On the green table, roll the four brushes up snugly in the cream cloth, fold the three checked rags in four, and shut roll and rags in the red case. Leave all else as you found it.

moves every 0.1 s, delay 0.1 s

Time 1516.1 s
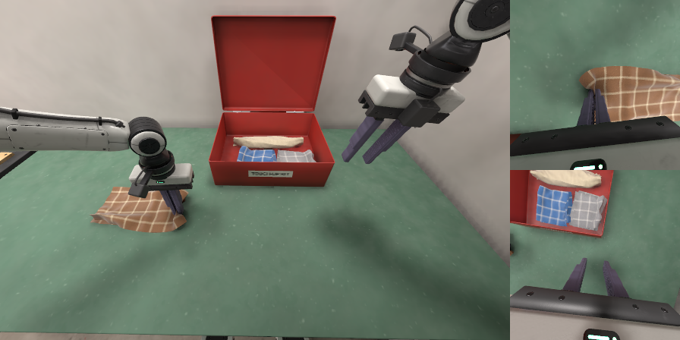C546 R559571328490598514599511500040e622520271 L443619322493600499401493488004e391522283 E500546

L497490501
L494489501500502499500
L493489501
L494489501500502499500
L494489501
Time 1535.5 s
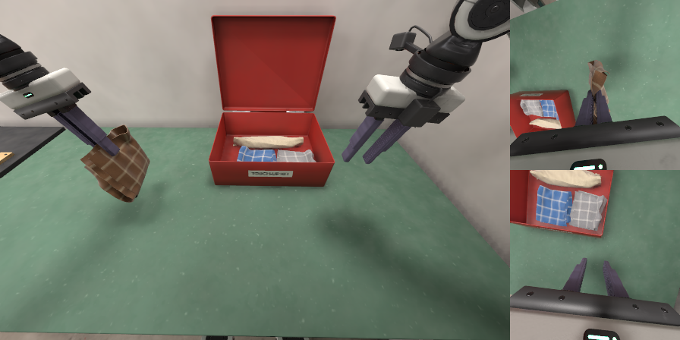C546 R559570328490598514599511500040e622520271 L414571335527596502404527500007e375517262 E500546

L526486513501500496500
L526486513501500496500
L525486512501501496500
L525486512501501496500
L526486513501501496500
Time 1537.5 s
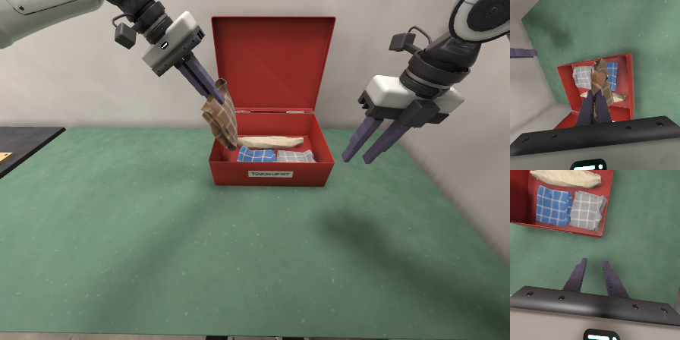C546 R559571328490598514599511500040e622520271 L479555365553584508415553507007e412512293 E500546

L529504510502500497500e520502507
L525508505502500497500
L522509503501500497500
L522509503
L523509503501500498500
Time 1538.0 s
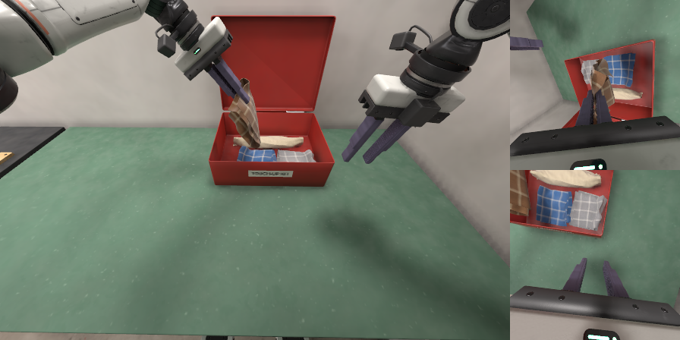C546 R559570328490598514599511500040e622520271 L495557370558581509418557509007e423515298 E500546

L523509502501500498500
L522510502501500498500
L523509503501500497500
L523509503
L522510502500500498500e516504504
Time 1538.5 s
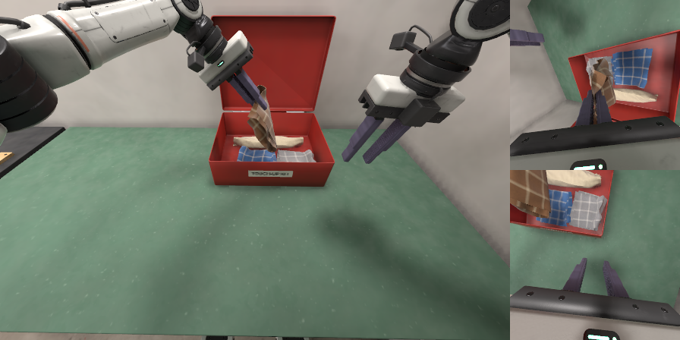C546 R559570328490598514599511500040e622520271 L507562371561579510420560510007e429519300 E500546

L523509503500500498500
L521510503501500498500
L516511501
L510511501500500499500
L507511500499500499500
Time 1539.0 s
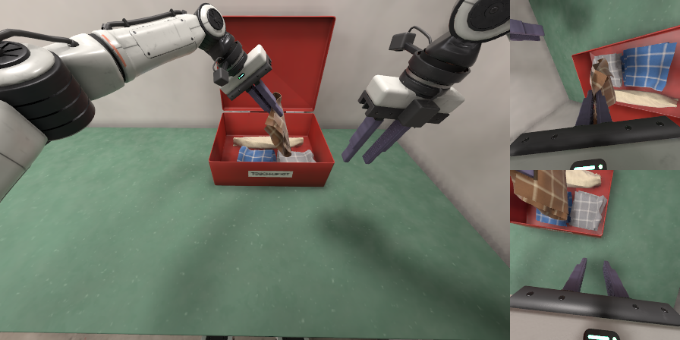C546 R558571328490598514599511500040e622520271 L519568373563577510422562510007e437522301 E500546

L507512500
L507512501499500500500
L507512501
L508512500499500500500
L507511500
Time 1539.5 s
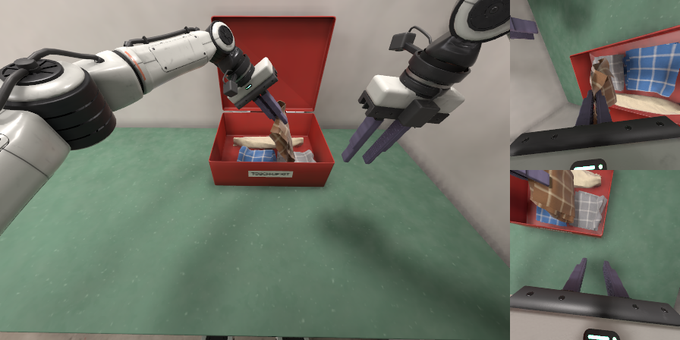C546 R559571328490598514599511500040e622520271 L523575373563577509422562509007e442526302 E500546

L507512500499500500500
L506511501
L505507500
hold
hold
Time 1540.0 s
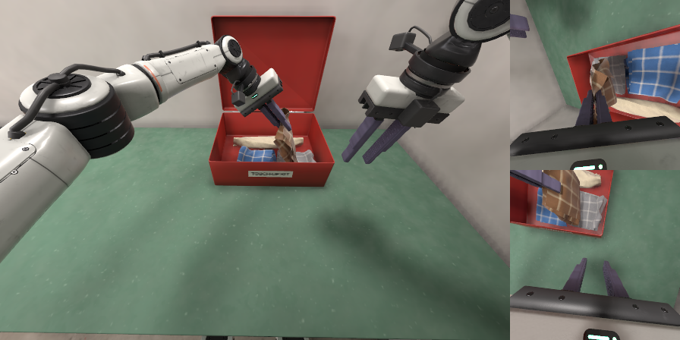C546 R559571328490598514599511500040e622520271 L526580373563577508422562508007e446530302 E500546

hold
hold
hold
L499504500500502500500
L499509499500503500500
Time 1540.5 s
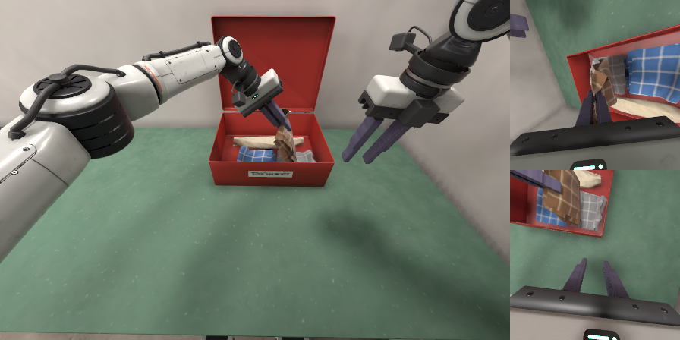C546 R559571328490598514599511500040e622520271 L526580373563577508422562508007e446530302 E500546

L500511499499503500500
L500510499499503500500
L500510498500502501500
L499510498500502501500
L495508500500502501500
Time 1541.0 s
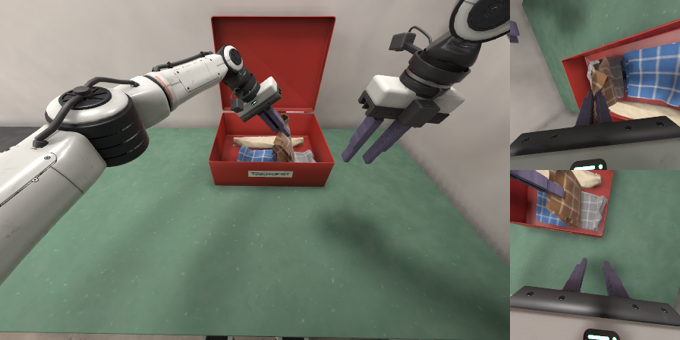C546 R559571328490598514599511500040e622520271 L526586372562578504422562511007e450533302 E500546

L492506500500501502500
L491506500500500503500
L490506501499499503500
L491506500499499503500
L492506500500500504500
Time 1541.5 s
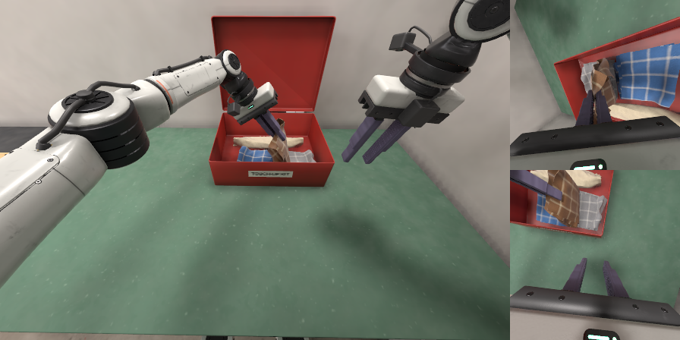C546 R559571328490598514599511500040e622520271 L522589372559581503420558512007e450535302 E500546

L491507500500500504500
L491508500500500504500
L491509500500499504500
L491508500500499504500e495496500
Re500500500 L491508500501499504500
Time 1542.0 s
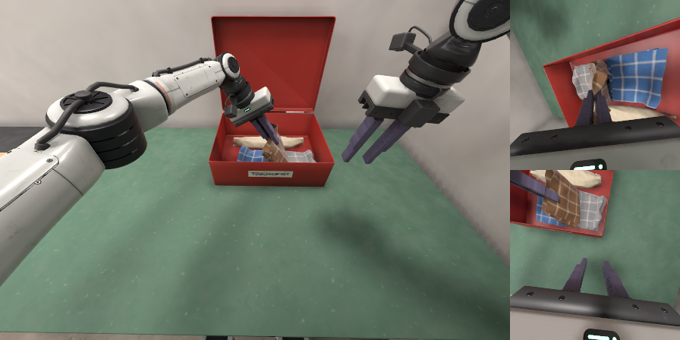C546 R559571328490598514599511500040e622520271 L517594372553585503415552511007e449535302 E500546

L491508500501499504500
L491509500500499504500
L491506501500499504500
L492509500500499504500e501497500
L493510500500500504500
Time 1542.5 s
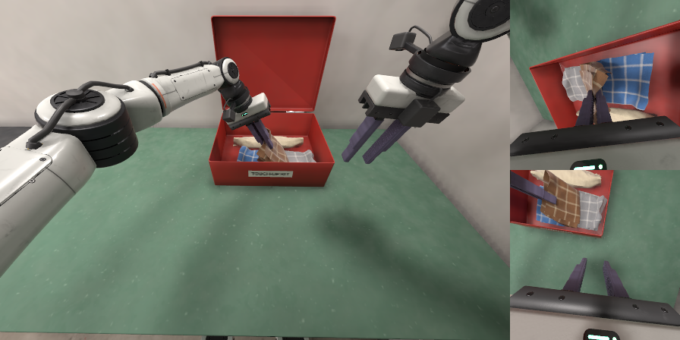C546 R559571328489598514599511500040e622520271 L512598372546589505412546509007e446534303 E500546

L493509500500500504500
L493510500500499504500
L493510500501499504500
L493510500501499504500
L493509500500499504500
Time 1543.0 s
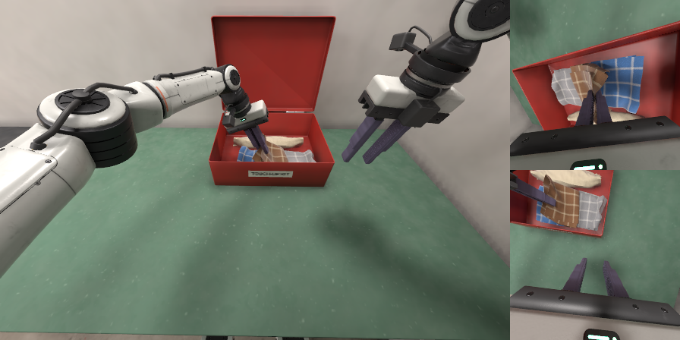C546 R559571328490598514599511500040e622520271 L508603372540592505408539508007e446534303 E500546

L493510500500499504500
L495509500500499504500
L496507500500499504500
L497506500500499505500
L496507500500499505500
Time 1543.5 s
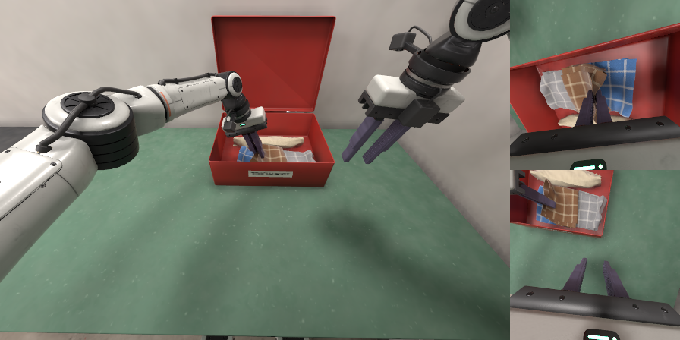C546 R559571328490598514599511500040e622520271 L505608372533594506406532507007e447535303 E500546

L496507500500499504500
L496507500500499504500
L497507500501499504500
L497506500501499504500
L497503500500499503500
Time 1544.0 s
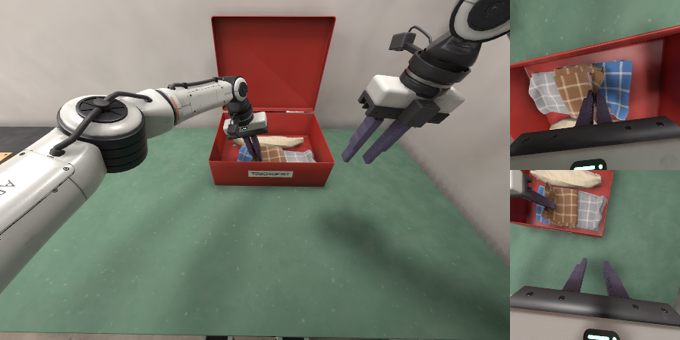C546 R559571328490598514599511500040e622520271 L503612372525597507403525505007e450536302 E500546

hold
hold
hold
L497500500500500500506
L495501500500500501518
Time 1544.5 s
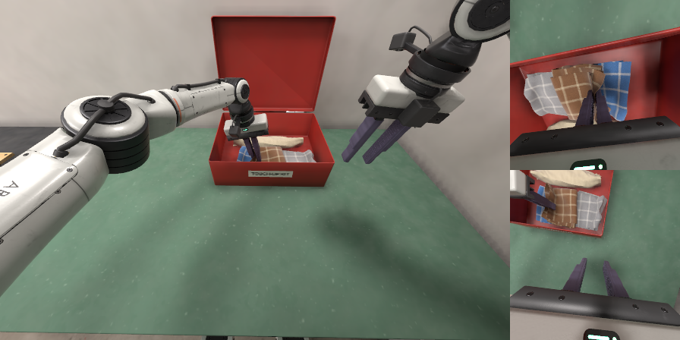C546 R559571328490598514599511500040e622520271 L503613372523597508403522504007e451537302 E500546

L494500501
L494500500500500501517
L494500500
L494501500500499501513
L494501500
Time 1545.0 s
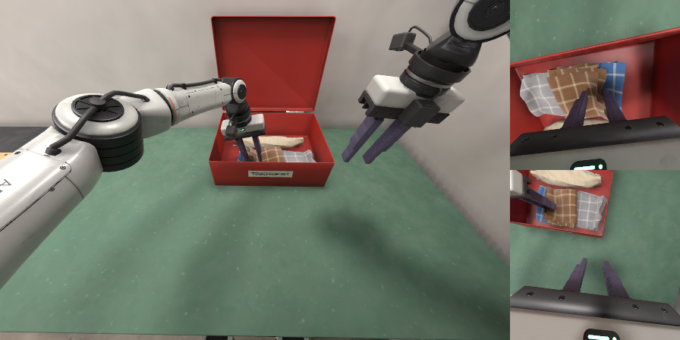C546 R559571328490598514599511500040e622520271 L500613372521597508402521504037e449536303 E500546

L494500500501500501500
L495496500
L497493500
L497492501
L497492500499500500503
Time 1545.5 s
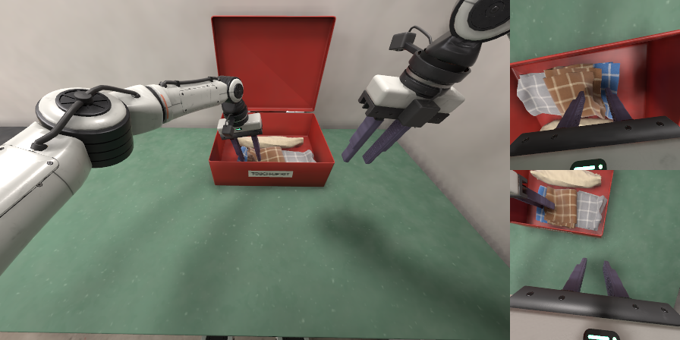C546 R559571328490598514599511500040e622520271 L497612373520598509402520504050e445534303 E500546

L498492500499500500503
L498492500500500500500
L499488499e497488499
L499484498501500500500
L500483498
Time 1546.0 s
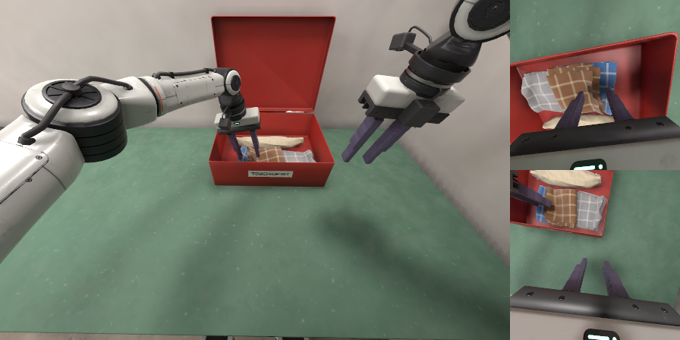C546 R559571328490598514599511500040e622520271 L495607372520598508402520503053e444531303 E500546

L500483499501500500497
L500483499
L500484498
L500491499
L500497500
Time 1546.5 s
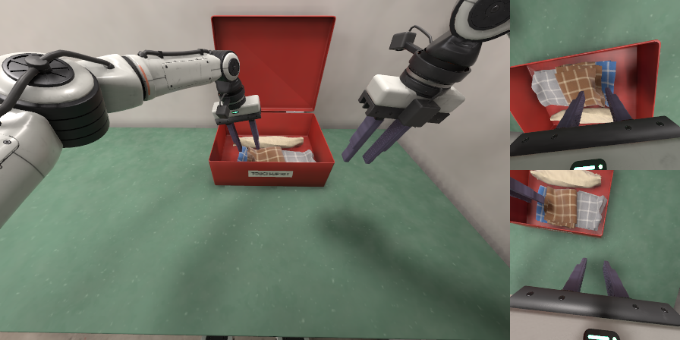C546 R559570328490598514599511500040e622520271 L495597372520597510402520504050e441524302 E500546

hold
hold
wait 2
L498489499504499504500
L495478499508499507497
L494473498510498508500
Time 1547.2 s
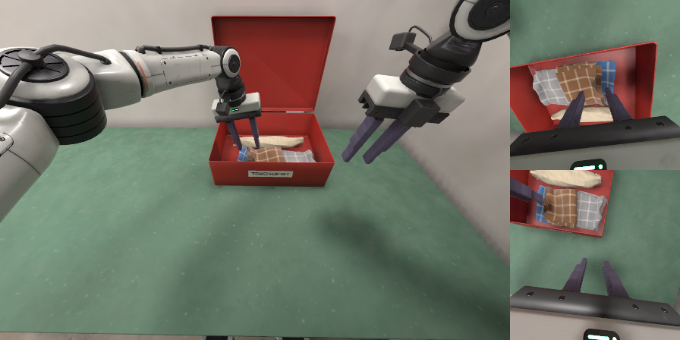C546 R559571328490598514599511500040e622520270 L495595371518598512402517504050e441522301 E500546

L494474498509498508500e497470491
L494474499509498509500
L494474499509499508497
L490477502511499505500
L486479507513499501500
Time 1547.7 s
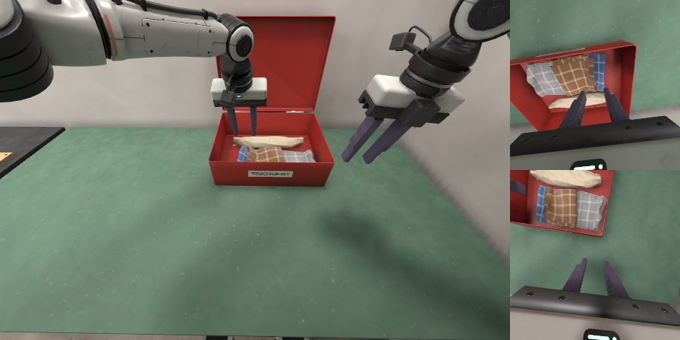C546 R558571328489598514599511500040e622520271 L492580371502595530400501502044e439506297 E500546

L485480508514500500500
L486480508514500500497e482478485
L486480508514500500500e484480485
L485480508514500500500e481487488
L485480507514500500500e478493491
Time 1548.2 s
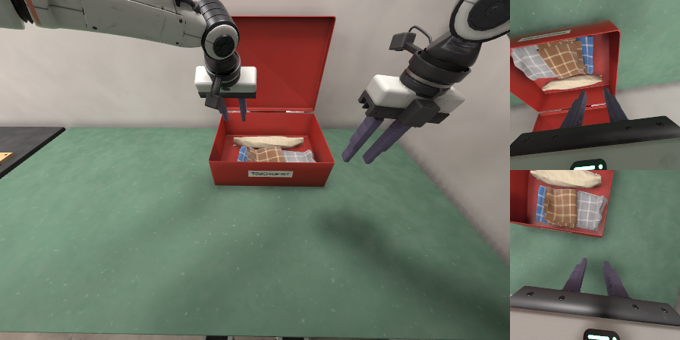C546 R558571328489598514599511500040e622520271 L484569375501584554400500502041e429495290 E500546

L486479507515500499497e477496492
L486479507515500499500e480496491
L486479509514500500500e482498492
L488480516515500500500e485504497
L489480523515500500497e486512503
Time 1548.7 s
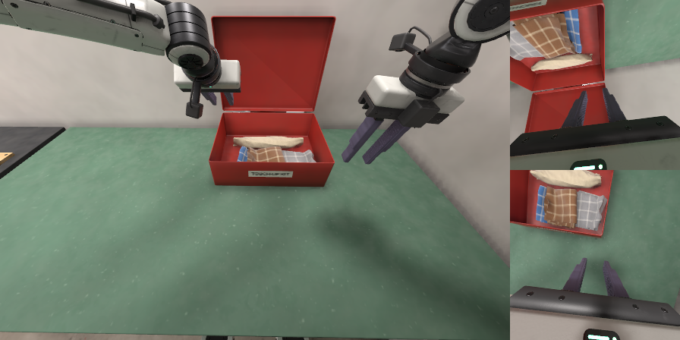C546 R559571328489598514599511500040e622520271 L476558379501566575400500502038e418492285 E500546

L489481526515500500500e489514505
L489481526516500500500e493510504
L490480526516500500500e495509503
L490480526516500499497e496511505
L490481525516500499500
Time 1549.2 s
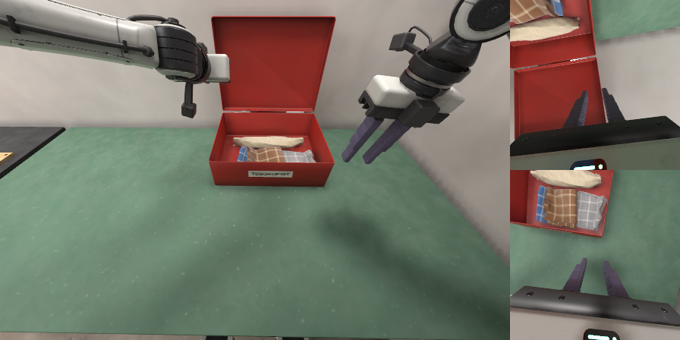C546 R559571328490598514599511500040e622520271 L470547392501541591400499502035e412498286 E500546

L490481525515500500500
L494485524511500500500
L498491523507500500500
L500494523505500500500e510508508
L500494523505500500500e512507508
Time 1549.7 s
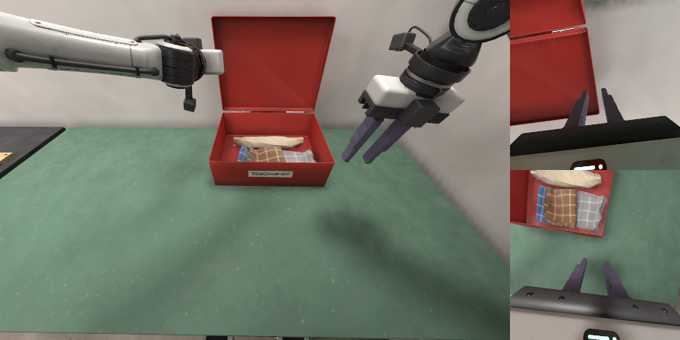C546 R559571328490598514599511500040e622520271 L467538406502520598400500502032e412505290 E500546

L501494522505500500500
L500495522505500500497
L500494523505500500497
L500494521504500500500
L500496512
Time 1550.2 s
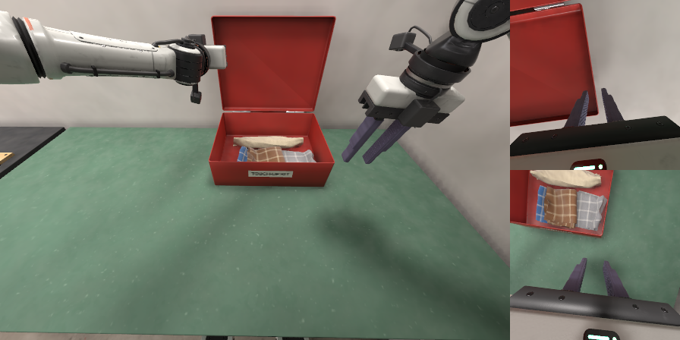C546 R559571328490598514599511500040e622520271 L467535419501511599400500501032e419510295 E500546

hold
L499499500501500500500
L499500500501500500497
hold
hold
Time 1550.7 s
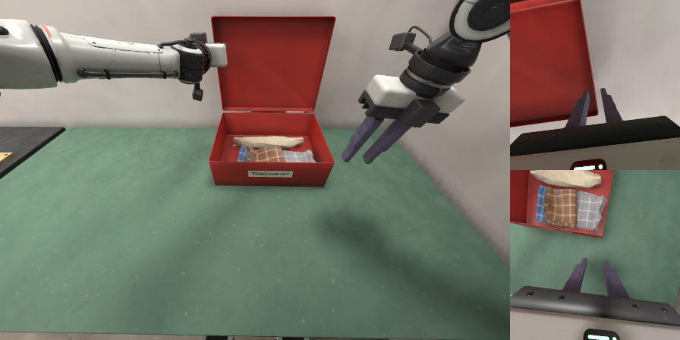C546 R559571328490598514599511500040e622520271 L466534422502509600400500502029e421512296 E500546

hold
L500500504
L501500509500500500496
L501501510e510501503
L501501510499500500496
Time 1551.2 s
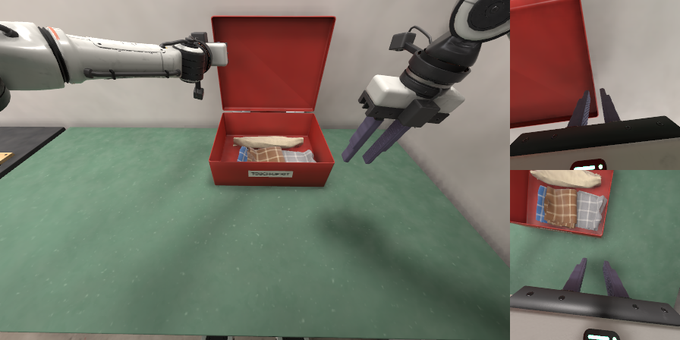C546 R559571328490598514599511500040e622520271 L467534424502509600400500502025e422513297 E500546

L501500510
L500501509500500499496
L500501509
L500500509
L501500506
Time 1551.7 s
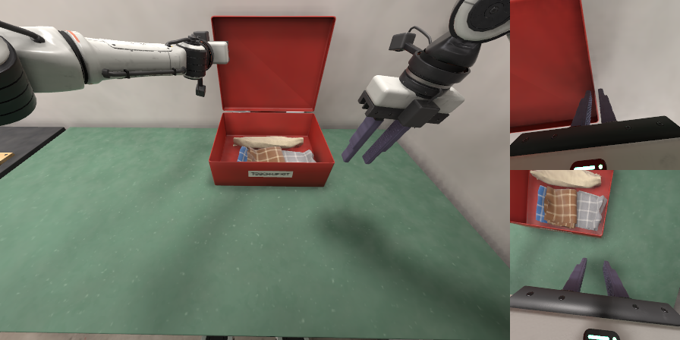C546 R559571328490598514599511500040e622520271 L467535430502509600400501502017e427515299 E500546

hold
hold
L499500499500500500496
hold
hold
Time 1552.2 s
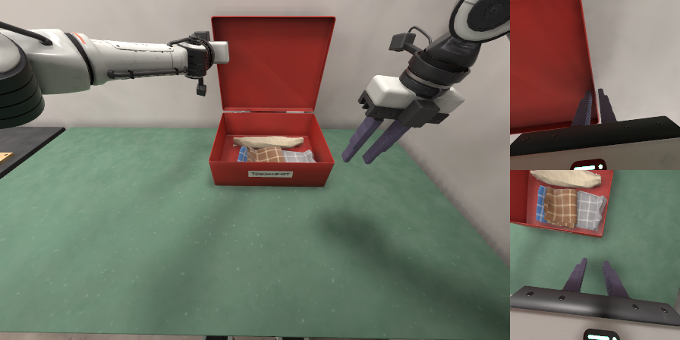C546 R559571328490598514599511500040e622520271 L467535430502509600400501502017e428516299 E500546

hold
L500500500500500500497
hold
L500500500500500500497
hold
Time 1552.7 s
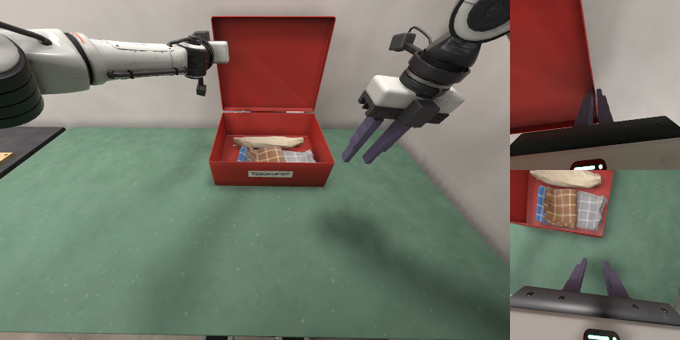C546 R559571328490598514599511500040e622520271 L467535430502509600400501502004e428516299 E500546

L500500500500500500497
hold
hold
hold
R495493503501505500500 L500500500500501500500
R490485505502510501500 L500501498500501500506
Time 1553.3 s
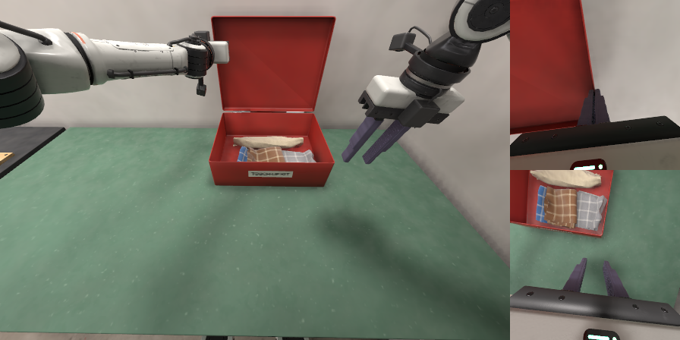C546 R558570328490598514599511499040e622520271 L467535430502509600400500502003e428516299 E500546

R488482506502512501500 L499501496
R489483506502512501497 L499501494
R489483507503512501500 L499501491
R489483506503512501500 L499501488500500500500
R489483506502512500500 L499501488
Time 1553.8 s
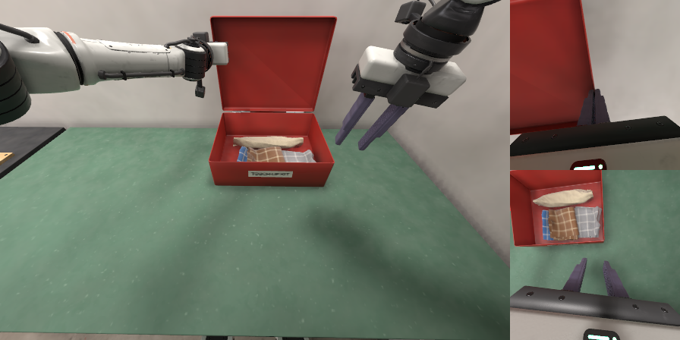C546 R552561331492597521596513477039e617515274 L467535427502508600400500502003e425515298 E500546

R489483506502512500500 L499501489500501500500
R488483506503512501500 L499501488e491493496
R489483506503512501500 L499502487500500500500e492493495
R489483506502512501500e487485504 L499502487e491495496
R489483507502512501497 L499502487500500500500e490497496
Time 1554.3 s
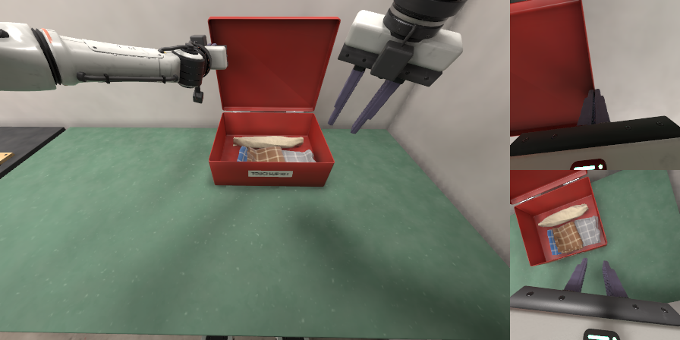C546 R546551335496596527588516456037e610508278 L467535420502507600400500502003e420513296 E500546

R488484509504512503500 L499502487500500500500e490497496
R487485511506512505500 L499503487501501500500e491497496
R487484512507512506500 L499503487e491497496
R487485512507512506500 L499503487500500500500
R487485513507512506500 L499503488500500500500
